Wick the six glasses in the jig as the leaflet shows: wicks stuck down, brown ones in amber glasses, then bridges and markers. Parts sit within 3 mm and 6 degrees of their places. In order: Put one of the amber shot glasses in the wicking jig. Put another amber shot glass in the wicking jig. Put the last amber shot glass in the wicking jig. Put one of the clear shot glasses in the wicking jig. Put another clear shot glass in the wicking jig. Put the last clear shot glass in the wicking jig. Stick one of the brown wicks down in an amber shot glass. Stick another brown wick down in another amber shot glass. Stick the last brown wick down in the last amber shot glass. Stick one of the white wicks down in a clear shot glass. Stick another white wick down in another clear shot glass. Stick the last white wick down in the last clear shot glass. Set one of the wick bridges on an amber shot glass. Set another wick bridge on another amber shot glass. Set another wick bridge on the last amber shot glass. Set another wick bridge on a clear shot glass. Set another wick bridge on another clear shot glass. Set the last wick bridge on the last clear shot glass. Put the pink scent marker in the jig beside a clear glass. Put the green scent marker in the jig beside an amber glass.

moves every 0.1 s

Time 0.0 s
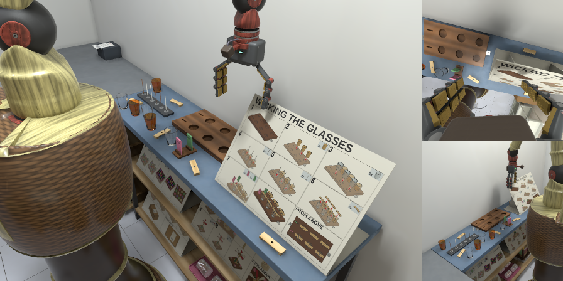C534 R521603450499600500580501440132e452456434

R498498500500500500460
R495500503500500500460
R488503508500499500460
R478508516500498500500
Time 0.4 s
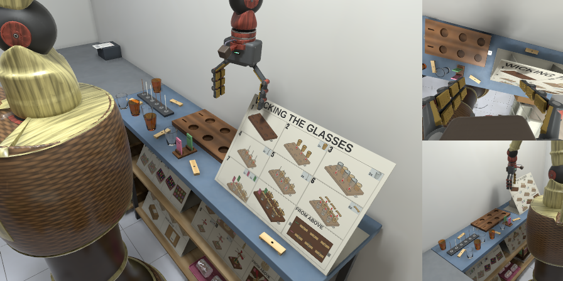C534 R518604452499600499581500441123e452456435

R469512524500497500460
R462515529500497500460
R460515531501497500460
R459516531501496500464
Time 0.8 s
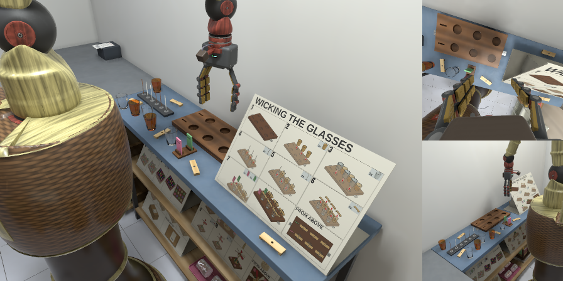C534 R503611465499600499583500445088e448456441

R459517531501496500500
R458517532501497500500
R459517533501497500500
R458517532501496500500
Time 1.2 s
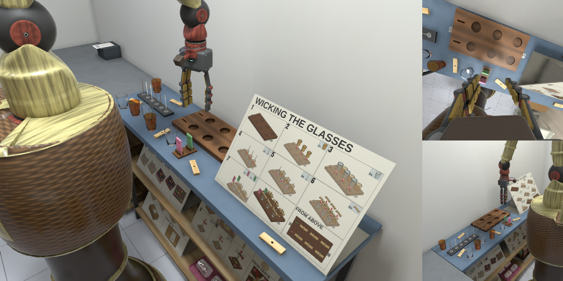C534 R486619478500600499586499449066e443457450

R459517532501496501500
R458517532501496501500
R459517532501496501500
R459517532501496501500
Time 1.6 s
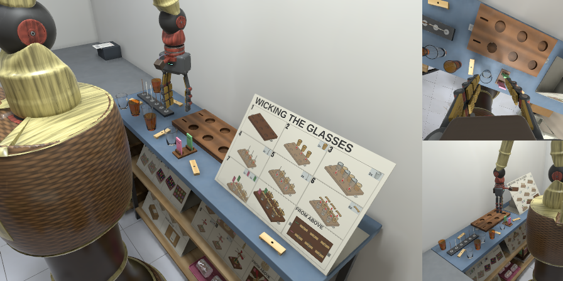C534 R468627492500600499589500454065e439461461

R459517532501496501500
R459518532501496500500
R460519532501495500500
R461519531501495501500
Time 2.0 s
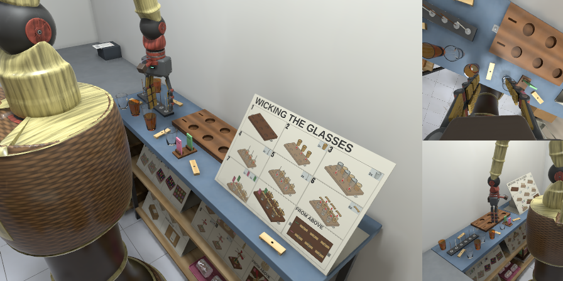C534 R452635505501600498592499460065e432466474

R463520529
R469519524501498501500
R477517517
R487513510
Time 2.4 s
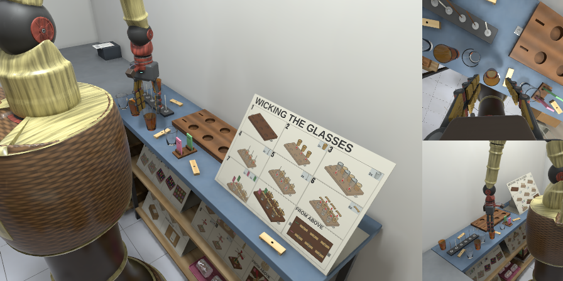C534 R440642514500600498593499462066e426473485

R495509504
R499504501
hold
hold
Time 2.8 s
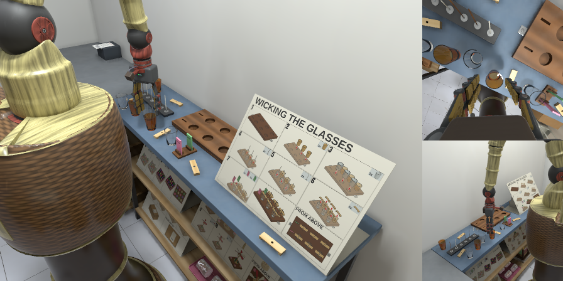C534 R439645515500600499593500462066e426476487

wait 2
R500498498
R501497498
R501497498
hold
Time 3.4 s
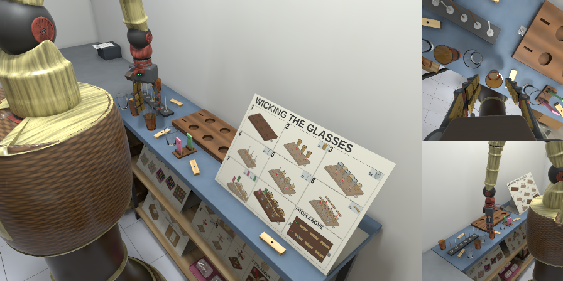C534 R439645515500600499593500462066e426475487

hold
R500499498
R501503497
R503507497
R502512497
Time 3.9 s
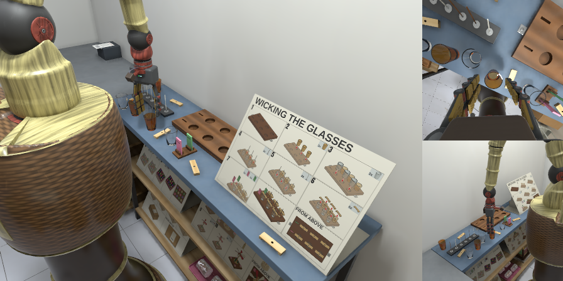C534 R440647515500600499593500462066e427477488

R501514498501501501500
R500511499
R500505499
R500501499
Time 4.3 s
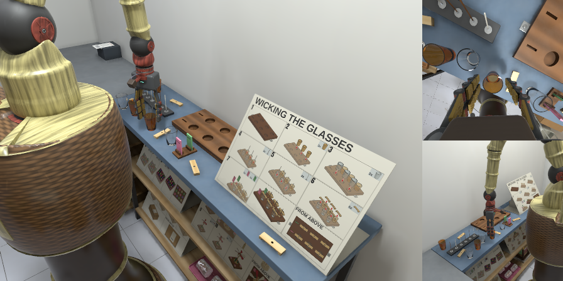C534 R440652515499600500592501461066e429481490

hold
hold
R500498499500500500479
hold
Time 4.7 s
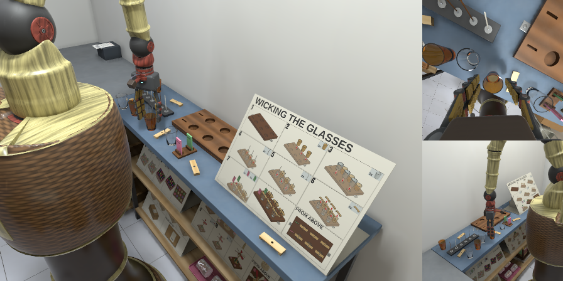C534 R440652515499600500592501461066e429481490

hold
hold
hold
hold
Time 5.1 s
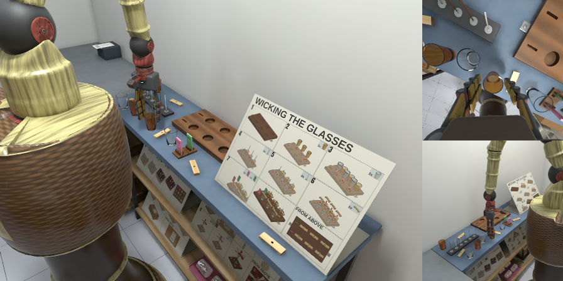C534 R440652515499600500592501461056e429481490

hold
hold
R501497498
R505491498500500500497
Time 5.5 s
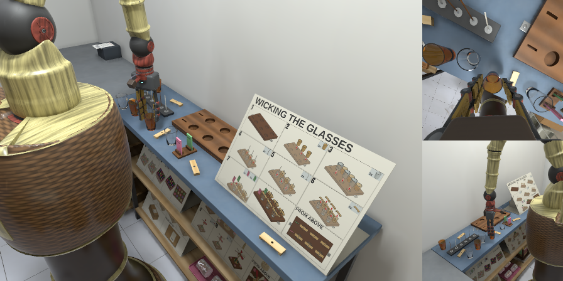C534 R440652515499600500592501461047e429481490

R512485497
R527482495
R540484492500502500500
R548487492500509500500
